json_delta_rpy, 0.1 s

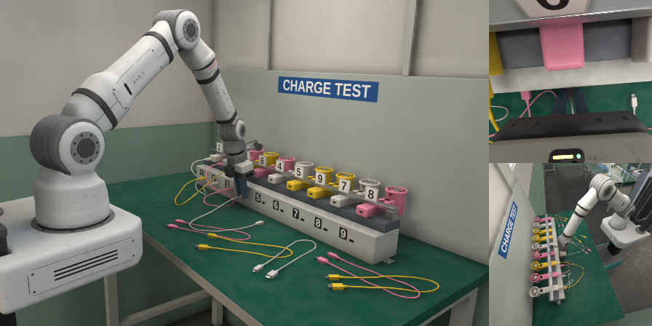R 660 68 49, 20 -4 -98, -18 -98 0, 15. Base. Camera -308 -822 472, 72 66 -23, 68 -73 2

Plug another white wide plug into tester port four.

{"arm": {"position": {"x": 3.1, "y": -0.5, "z": 0.0}, "rotation": {"roll": 0.0, "pitch": -0.2, "yaw": 0.0}, "grip": 0.00}}
